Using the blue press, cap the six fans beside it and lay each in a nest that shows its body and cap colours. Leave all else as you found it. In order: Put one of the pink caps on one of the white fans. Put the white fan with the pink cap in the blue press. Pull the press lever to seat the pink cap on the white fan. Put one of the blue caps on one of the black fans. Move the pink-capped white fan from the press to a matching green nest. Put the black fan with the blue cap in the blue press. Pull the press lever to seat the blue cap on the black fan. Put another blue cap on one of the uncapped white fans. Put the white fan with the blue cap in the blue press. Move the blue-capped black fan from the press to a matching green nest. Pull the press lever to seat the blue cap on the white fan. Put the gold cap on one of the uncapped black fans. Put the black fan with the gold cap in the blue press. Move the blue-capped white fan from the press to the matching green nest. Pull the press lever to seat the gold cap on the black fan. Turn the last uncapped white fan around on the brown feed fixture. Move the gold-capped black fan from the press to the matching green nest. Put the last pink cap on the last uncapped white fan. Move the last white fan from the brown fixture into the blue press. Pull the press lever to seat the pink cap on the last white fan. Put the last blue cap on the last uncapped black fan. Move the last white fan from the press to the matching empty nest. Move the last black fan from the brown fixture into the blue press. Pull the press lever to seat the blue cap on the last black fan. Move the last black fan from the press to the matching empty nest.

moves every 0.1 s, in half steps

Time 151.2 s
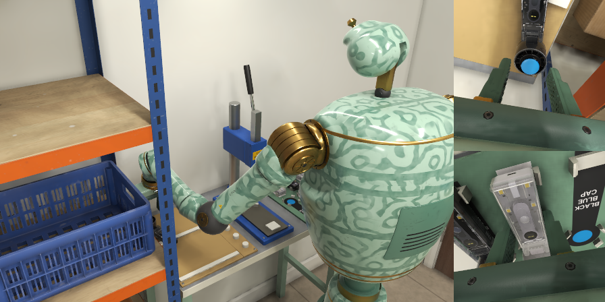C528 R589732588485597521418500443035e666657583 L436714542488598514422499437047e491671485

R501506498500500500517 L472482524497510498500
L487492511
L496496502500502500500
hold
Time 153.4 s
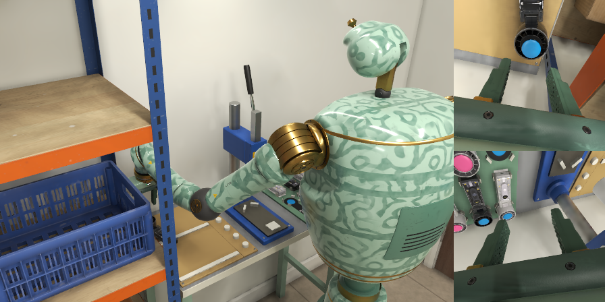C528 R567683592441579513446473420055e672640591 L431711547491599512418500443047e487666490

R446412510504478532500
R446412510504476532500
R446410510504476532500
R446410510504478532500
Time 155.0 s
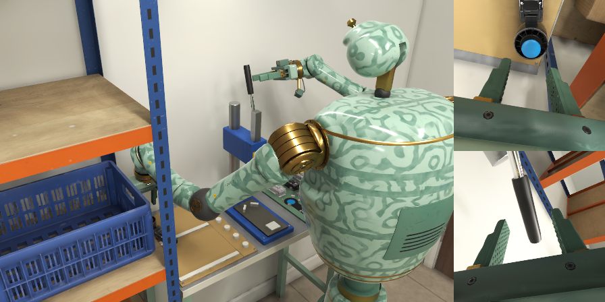C528 R525612600407508465531471409055e637636593 L431711547491599512418500443047e487666490

hold
hold
hold
L499514502
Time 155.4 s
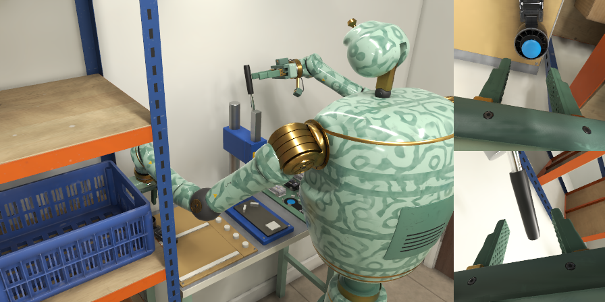C528 R524611600407507465532472410055e637636593 L431711547491599512418500443047e487666490

R500500500 L496534502
L494552505
L494560505502500501500
L496548505
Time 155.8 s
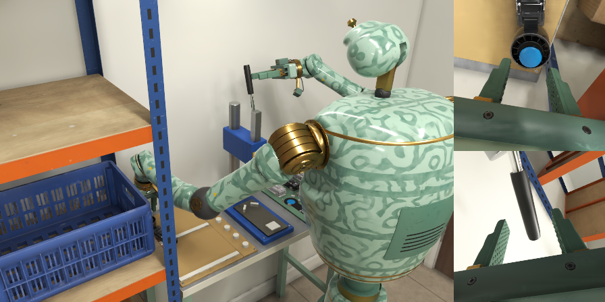C528 R524611600407507465532472409055e637637593 L430721547491599512418500443047e487666492

L499530502
L500512500
hold
hold
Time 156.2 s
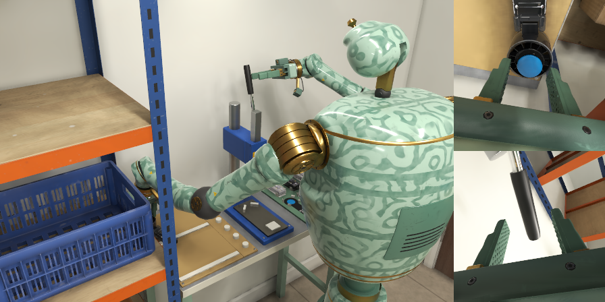C528 R524611600407507465532472409055e637636593 L430725548491599513418500443047e488666492

hold
L501500498500500500481
hold
hold
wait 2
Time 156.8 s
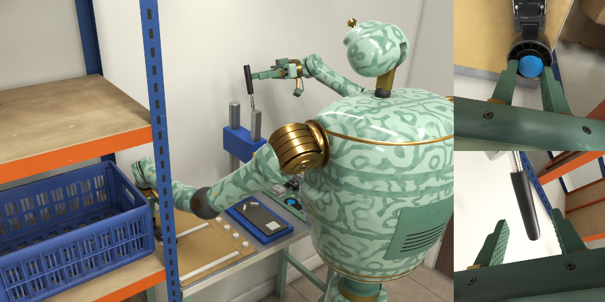C528 R524611600407507465532472409055e637636593 L430725548491599513418500443030e488666492

L504498498
L505498496
L505500496
L504500498
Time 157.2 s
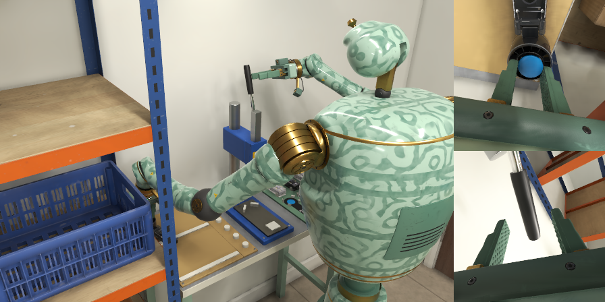C528 R524611600407507465532472409055e636637593 L431725547491599513418500443030e488667491

hold
hold
hold
L501498498500500500512
hold
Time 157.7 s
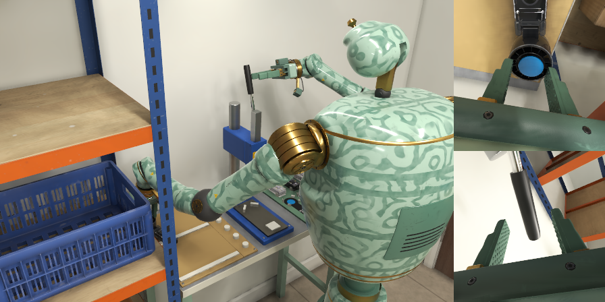C528 R524611600407507465532472409055e636637593 L431725547491599513418500443042e488667491

hold
hold
L500496500
L500482500
L504468495502496501505
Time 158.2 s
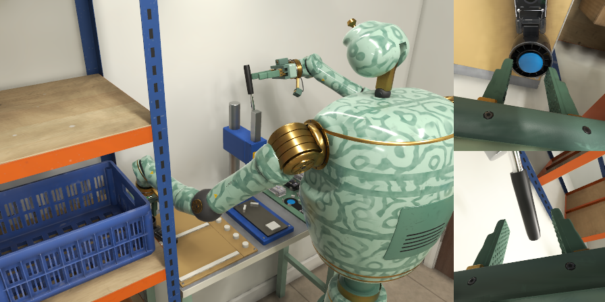C528 R524611600407507465532472409055e637637593 L431723547490599513418500442042e488667491

L527468477503488502500
L553476455506478505500
L569490439508474506500
L574502433508474506500
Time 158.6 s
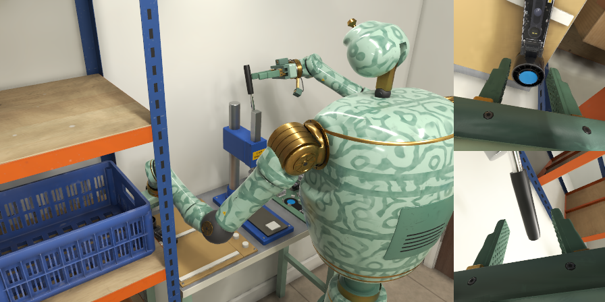C528 R524611600407507465532472410055e636637593 L442718537484597516428499430047e495676478

L560508445506480505500
L540506465505486504500
L520504483
hold
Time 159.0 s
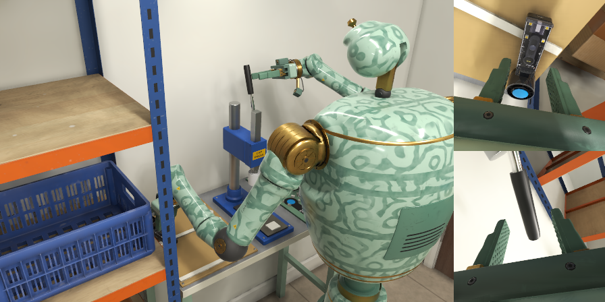C528 R524611600407507465532472410055e636637593 L449719531480596517435500424047e504682467

hold
hold
L495510506500500500497
L485522514
L476536519
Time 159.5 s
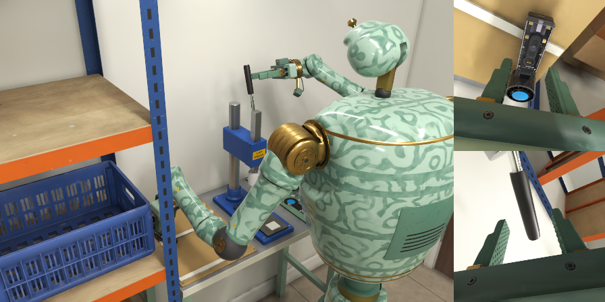C528 R524611600407507465532472409055e637636593 L447722532480597517435500424044e503681469

L472544524
L479542519
L486536512500500500500
L492530507
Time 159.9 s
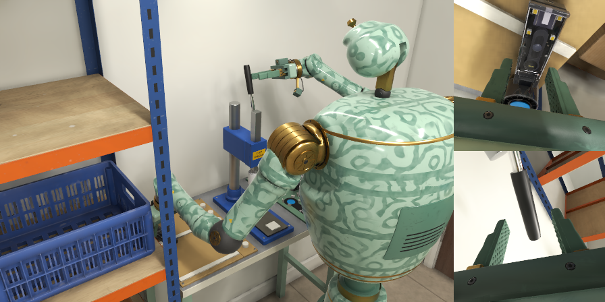C528 R524611600407507465532472409055e637636593 L443731536481597517434500425044e501680473

L495524504
L497514500
L500504500
hold
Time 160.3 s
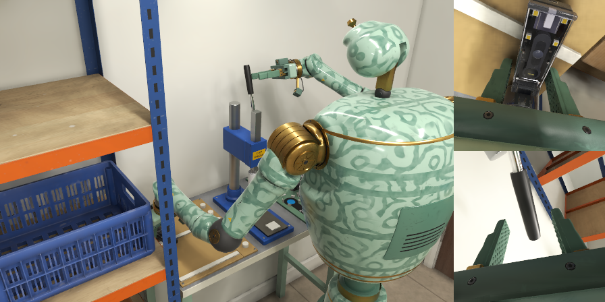C528 R524611600407507465532472409055e637636593 L442734537481597517434500425044e501680474

L500498500500500500486
L500500500
hold
hold
L500496500
